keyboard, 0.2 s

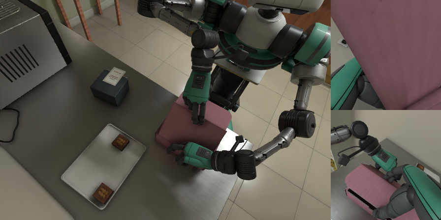R 167 506 305, 28 96 -8, -36 3 -93, 74, tips 16 3 126, 23 93 126, 6 93 125, -10 40 64, -21 39 58. L 113 637 173, -35 93 -9, 80 25 -55, 95, tips 15 8 124, 24 -102 126, 6 -102 125, -10 -40 67, -21 -39 59. Base. Camera 1586, 7 86 51, 100 -8 0

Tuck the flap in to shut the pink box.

R> d1 r1 k1 q1 x19 thumb 1 12 -2 index -1 -7 0 middle 0 -7 0 ring 0 0 -3 little 0 0 -1 L> index 1 -3 -1
